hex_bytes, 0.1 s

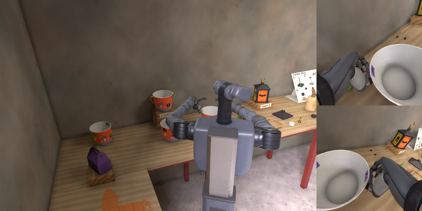R 479 942 1727, -27 92 27, 53 -9 84, 1, tips 14 35 105, 19 57 107, 6 45 62, -10 43 55, -22 42 51. L 308 942 1788, 34 94 7, -6 9 -99, 0, tips 13 -35 105, 18 -56 108, 7 -45 63, -10 -43 56, -22 -42 51. Base. Camera 1063, -3 43 90, 100 7 0

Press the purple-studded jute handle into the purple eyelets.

800800800800800800FFF800800800800800800800800800800800800800800800800800800800800800FFF800800800800800800800800800800800800800800800800800800
